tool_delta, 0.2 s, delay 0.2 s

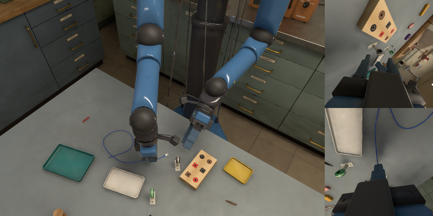R -36 766 411, 9 100 0, -2 0 100, 0. L 86 740 456, -46 62 -63, 1 -71 -70, 50. Base. Camera 826, 0 77 64, 100 0 0

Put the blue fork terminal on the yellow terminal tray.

R491501506501501519499 L500500500 B500500500
